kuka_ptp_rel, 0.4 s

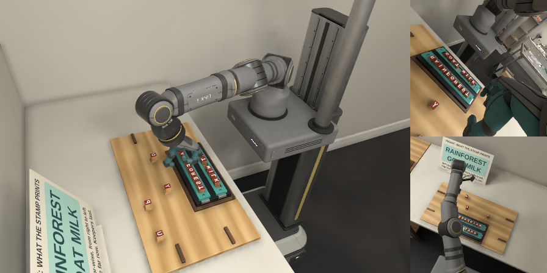R joints -43 67 -56 35 -124 -116 16, 490 235 163, 21 -1 -98, -98 0 -21, 27, tips 13 12 91, 13 67 92, 5 36 62. Torso joints 581. Base. Camera 695 795 754, -34 -70 -63, -92 40 5

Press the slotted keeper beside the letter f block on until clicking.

PTP_REL {A1 0.16, A2 0.15, A3 0.05, A4 -0.33, A5 0.09, A6 -0.05, A7 0.13}
GRIP(26.9)
